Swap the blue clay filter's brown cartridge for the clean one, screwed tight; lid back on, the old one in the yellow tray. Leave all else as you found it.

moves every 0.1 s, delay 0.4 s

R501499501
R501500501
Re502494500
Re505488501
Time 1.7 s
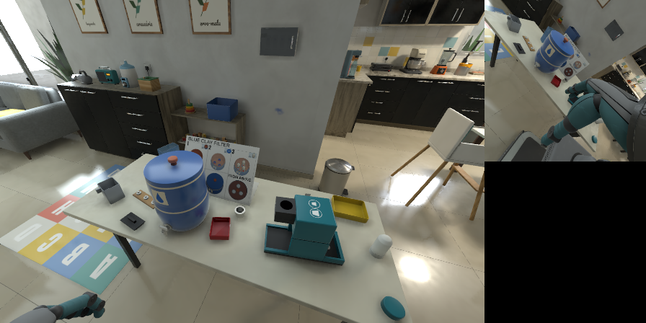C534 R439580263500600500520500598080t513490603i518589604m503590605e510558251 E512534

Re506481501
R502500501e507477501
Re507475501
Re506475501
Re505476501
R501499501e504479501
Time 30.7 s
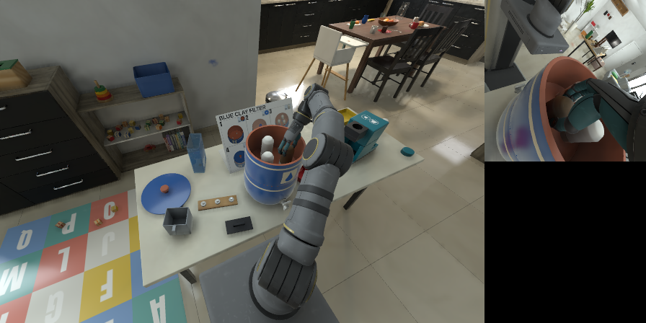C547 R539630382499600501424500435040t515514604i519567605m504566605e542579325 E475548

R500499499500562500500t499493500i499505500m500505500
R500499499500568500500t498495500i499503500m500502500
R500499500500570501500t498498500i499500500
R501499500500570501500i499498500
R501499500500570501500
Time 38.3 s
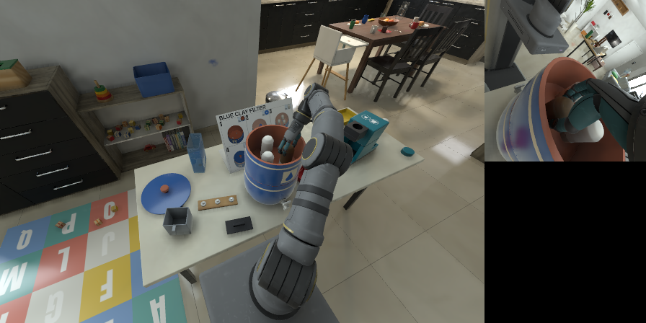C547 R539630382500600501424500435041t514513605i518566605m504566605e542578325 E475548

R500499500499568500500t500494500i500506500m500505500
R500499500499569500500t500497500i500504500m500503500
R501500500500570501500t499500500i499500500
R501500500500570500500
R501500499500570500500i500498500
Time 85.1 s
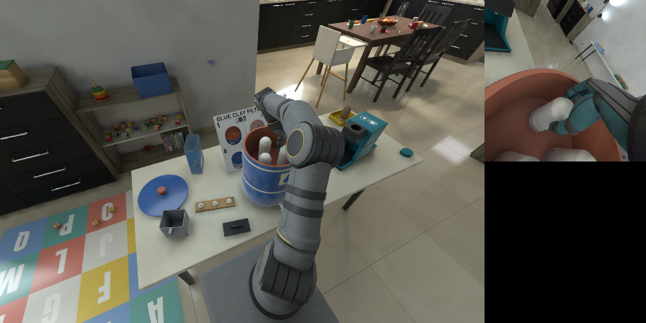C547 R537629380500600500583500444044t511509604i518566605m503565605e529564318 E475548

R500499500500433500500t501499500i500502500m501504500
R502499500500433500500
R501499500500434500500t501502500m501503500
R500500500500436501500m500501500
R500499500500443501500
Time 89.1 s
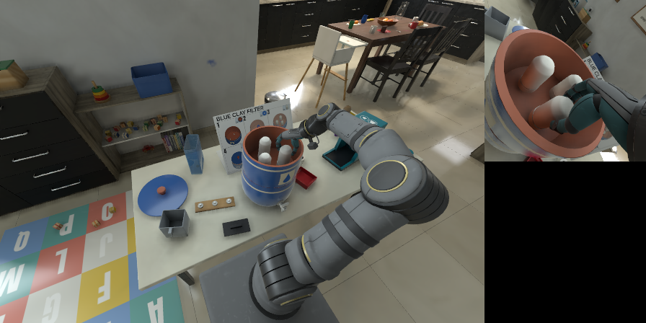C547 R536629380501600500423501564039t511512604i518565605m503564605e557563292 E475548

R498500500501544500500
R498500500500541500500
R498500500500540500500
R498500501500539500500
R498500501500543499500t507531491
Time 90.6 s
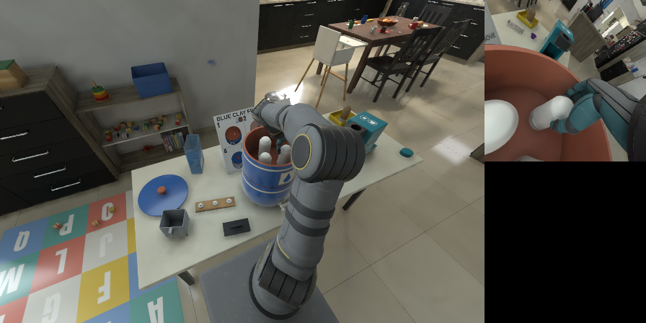C547 R536629380499600500600501502039t511512604i518565605m503564605e527554303 E475548

R500499501500506500500t507531491i498479495m501490498
hold
hold
R500500501
hold
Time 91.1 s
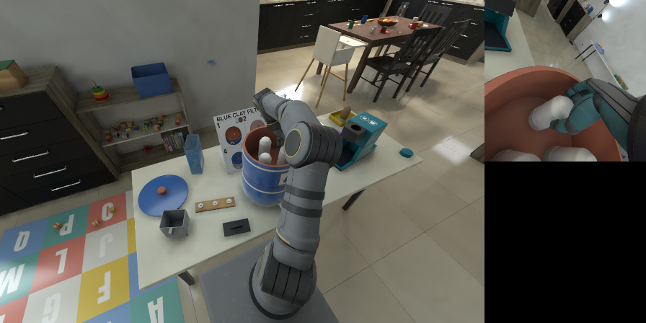C547 R536629380500600500582500443039t511513604i518565605m503564605e528564318 E475548

hold
hold
Rt503529492i500480495m501491497
R501500502500499500500t502515498i500490499m501496499
Rt500499500i500500501m500500501
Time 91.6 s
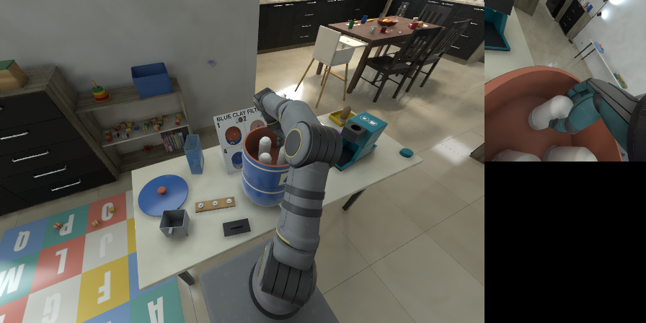C547 R536629380500600500582500442039t514512605i517566605m503563605e528564318 E475548

R501500502500497500500i500501500m500501500
R501500502500492500500t500499500i500501500m500502500
R501500502500474500500t500499499i500502499m500502499
R500499501500455500500t501497500i500503500m500503500
R499499500500441500500t500494500i500506500m501506500
R499499499500435500500t500496500i501504500m501506499
R500499500500433499500t499499500i501501500m501503500e494472447
R501499500500433499500i501498500m500503500
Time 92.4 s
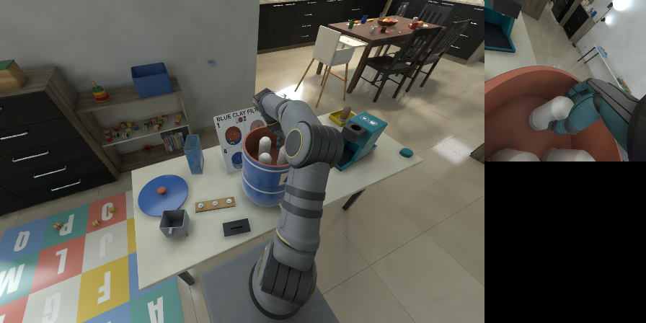C547 R536629380500600500591500458045t513510604i517569605m503567605e528561313 E475548

R501500500500434500500t499502500m500502500
R499500499500436501500i500499500m500501500
R500500500500443501500t500501500m500499500
R501499501501452500500
R502498502502458500500
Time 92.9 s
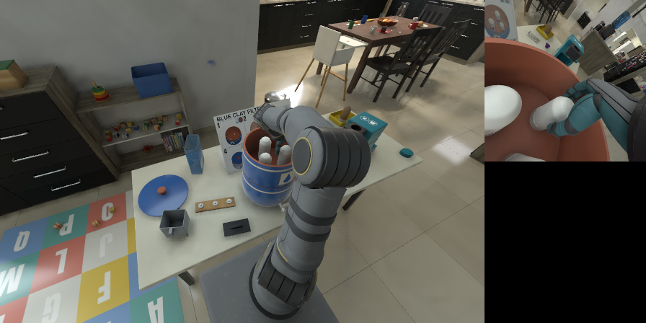C547 R536629381500600500591500541053t513506604i518572605m503572605e526551297 E475548

R502499502501460500500
R502499502501459500500e524503499
R501499503501458501500
R500498503501453501500
R499497502501445501500
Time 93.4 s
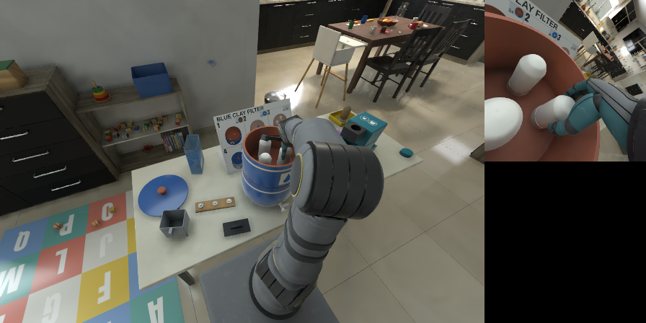C547 R536630380500600499533501595051t513507604i518571605m503571605e522547285 E475548

R499498501500438501500
R501499501500434501500
R501500501500433501500
R501502501500432500500
R501502500500433500500
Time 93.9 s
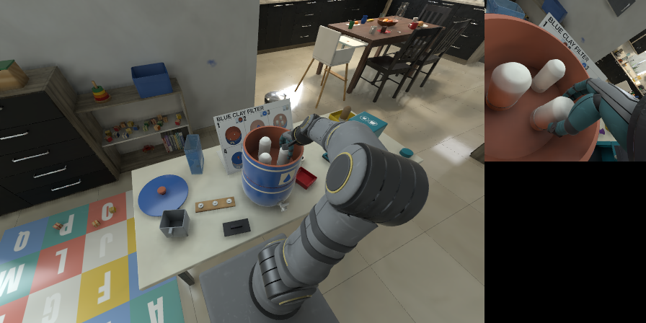C547 R536629381501600499468501595051t513507604i518571605m503571605e538551286 E475548

R500502500499433500500
R500502500499443500500
R500502500499463499500
hold
hold
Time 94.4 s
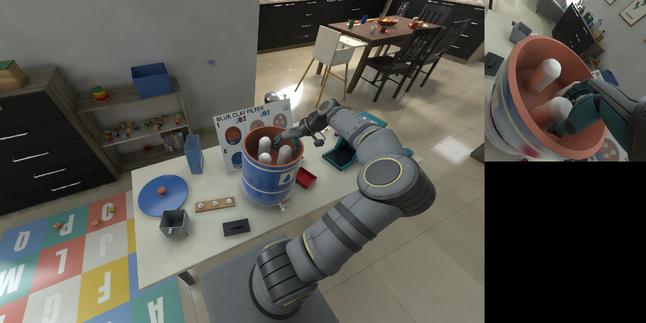C547 R536629381500600501403500526051t513507604i518571605m503571605e560569300 E475548

hold
R499500500
Rt500502500i500497500m500498500
Rt500505500i500495500m500495500
R500500500500501500500t500505500i500495500m500495500
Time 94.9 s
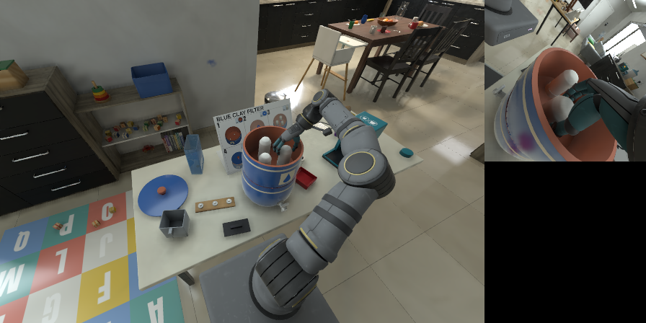C547 R536629381500600501403500474051t513507604i518571605m503571605e559579312 E475548

R500500500500502500500t500505500i500495500m500495500
Rt500499500i500500501m500495500
R499499501500504500500t500499500m500497500
R500500501500508500500t501510499i500493499m500497499
R500500501500525500500t502522496i500485497m500493498
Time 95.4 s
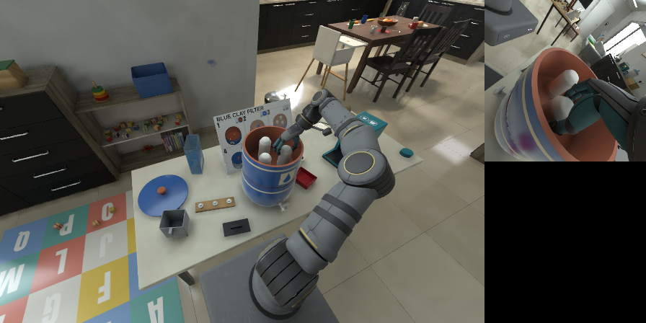C547 R536629380500600500403500475044t513510604i518568605m503567605e559579312 E475548

R500500500500544500500t503531492i499480495m500490497
R500499500500559500500e500464451
R500499500500565500500t502531492i499479495m501489497
R499499500500567501500m501489497
R499499500500567501500
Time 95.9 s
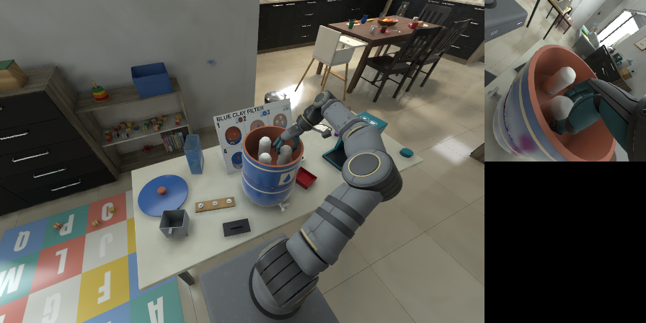C547 R536629381500600500400500492041t513512604i518566605m503564605e560577309 E475548

R499500500500567500500
R499500500500566500500t505532491i499481495
R500500500500559500500
R500500500501550500500
R499500500501543500500
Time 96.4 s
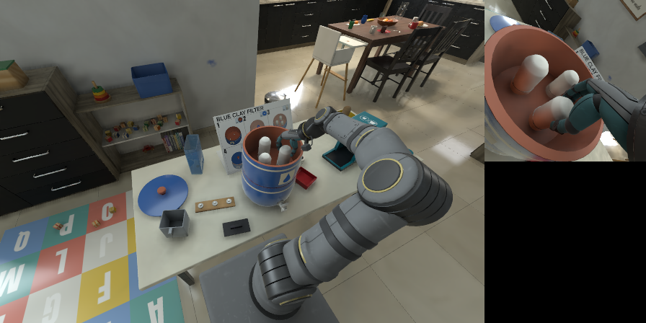C547 R536629381500600499436500577040t510512604i518565605m504564605e553559290 E475548

R499500500500539499500
R498500500500538500500t506531491
R498500500500539500500
R498500501500541499500
R498500501500549499500
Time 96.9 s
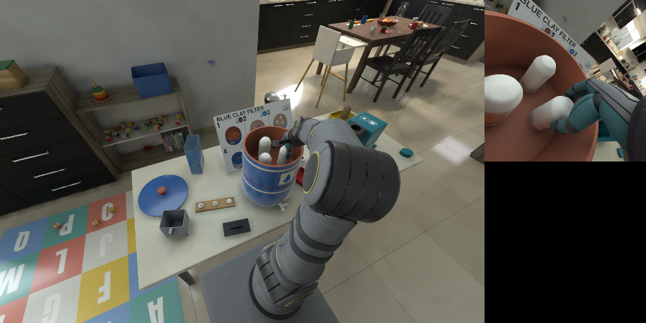C547 R536630381500600499516501599039t511512604i519565605m503564605e524548285 E475548

R499499502500558498500
R499499502501564498500
R499499502500567498500
R499499502500567498500
R499500502499567499500t507531491i498480495
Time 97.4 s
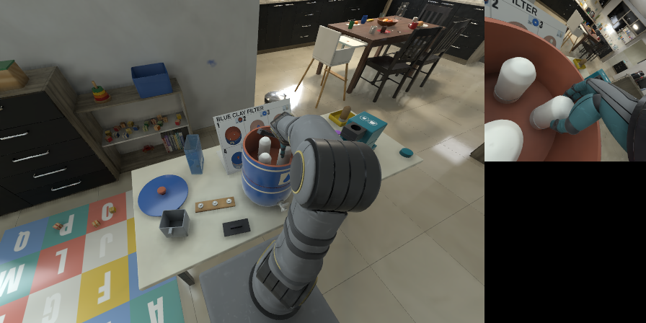C547 R536630380498600499567502574039t512513604i519566605m503565605e522548288 E475548

R499500502499567499500e505534552
R499500502499562499500
R499499502499542499500
R499499502499521499500
hold
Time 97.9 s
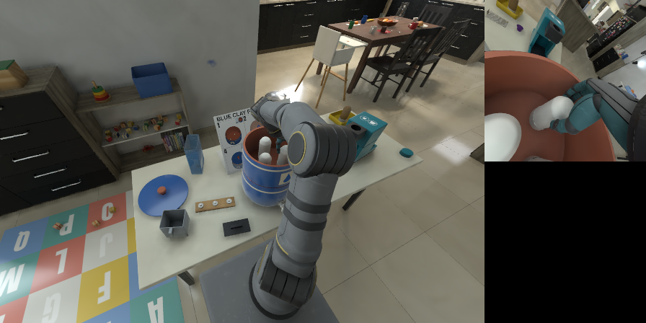C547 R536630380499600500599501486040t512513604i518566605m503564605e526556307 E475548

R500499502500502499500
hold
hold
R500500501500500500500
hold
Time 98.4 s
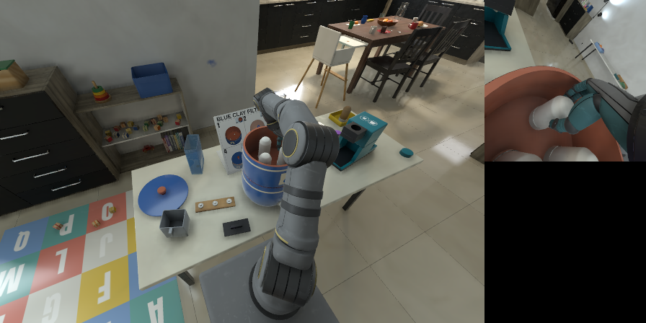C547 R536630380500600500582500443040t513513604i517566605m503564605e527564318 E475548

hold
hold
Rt504530491
Rt502517497i500488499m500494499
R500499502499499500500t500502500i500499500m500499500
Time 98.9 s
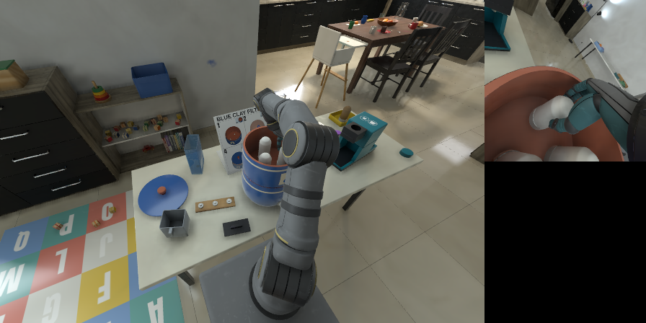C547 R536630380500600501581501442040t514513604i517566605m503564605e527564318 E475548

R500499503499497500500t500499500i500501500m500501500
R500499502499496500500t500498500i500501500m500501500
R500500502500485500500t501498500i500501500m500502500
R500500501500466500500t501498500i500502500m501502500
R500499501500448500500t500494500i500506500m501506500
R500499500500437499500t499496500i500505500
R500499500500434499500t499498500i500502500
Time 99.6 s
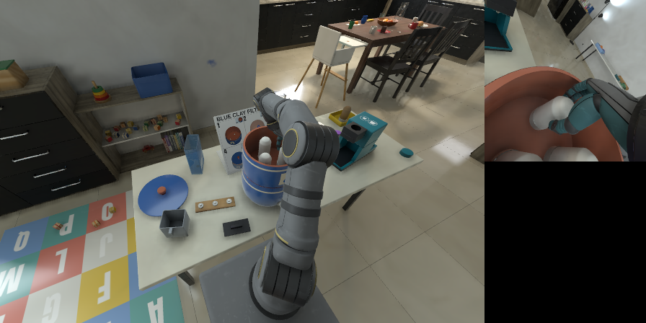C547 R536629380500600500583500445044t513511604i517569605m502567606e527564318 E475548

R501499499500433499500i500498500m500501500
R501499499500434500500t500501500
R500500499500435501500t500501500
R499500500500439501500
R500499501500447500500
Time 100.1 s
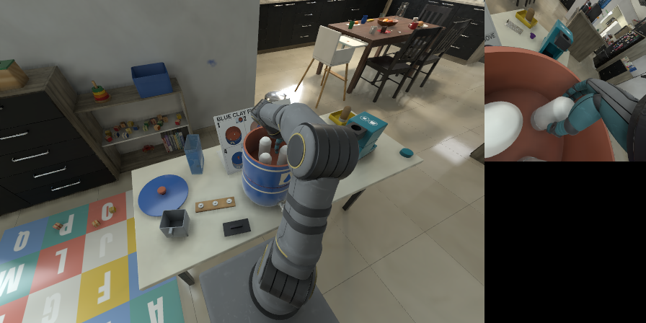C547 R536630381500600500598500520053t513506605i517573605m503571606e526554304 E475548

R501498502501455500500
R502499502501460500500
R502499502501461500500e514501498
R501499502501460500500
R501499502501460500500
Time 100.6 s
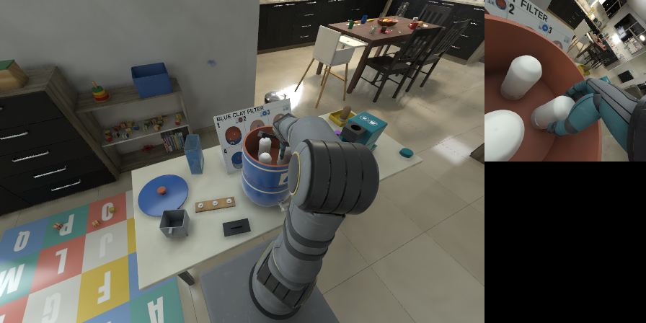C547 R535630380500600499545501589052t513507605i517571606m503572606e521548287 E475548

R500499502501454501500
R499498502501446501500e561519508
R500498501500438501500
R501498501500434501500
R501500500500433501500
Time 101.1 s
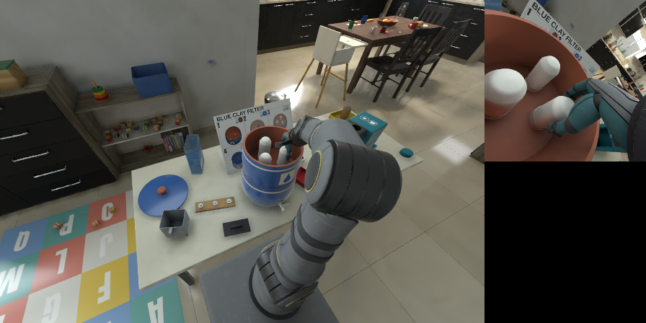C547 R536630380501600499489501599052t513507605i517571606m503572606e527548286 E475548

R501502500500433500500
R501502500500433500500
R500502500499433500500
R500502500499445500500
R500502500499466499500
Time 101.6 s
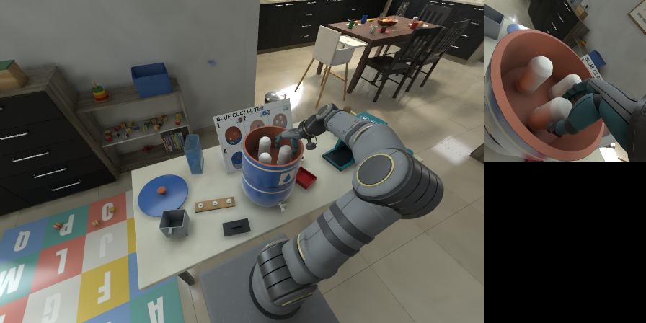C547 R536629381500600501409500542052t513507605i517571606m503572606e556564296 E475548

hold
R499500500
hold
hold
Rt500503500i500498500m500497500
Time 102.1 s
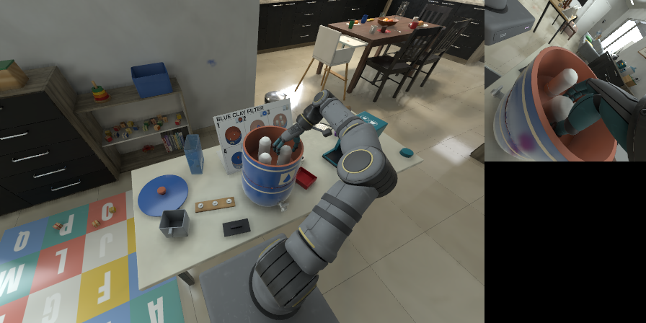C547 R536630380500600501403500476051t513507605i517571606m503572606e558576311 E475548

R500499500500501500500t500505500i500496500m500495500
R500500500500502500500i500495500m500495500
Rt500505500i500495500m500494500
R499500500500504500500t500499500i501500500m500494500
R500500500500510500500t500499500m500499500
R500499500500527500500t500511499i500493499m500497499
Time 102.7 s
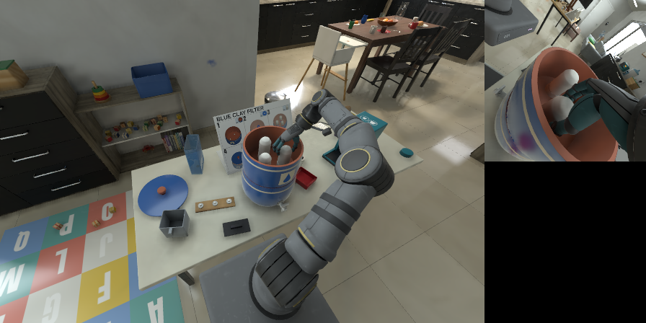C547 R536630381500600500403500475047t513509605i517570606m503569606e557577312 E475548

R500499500500546500500t502524496i499485498m500494498
R500499500500559500500t503531492i499480496m501490497
R499499500500565501500
R499499500500567501500t504531491i499480495m501488497
R499500500500567500500
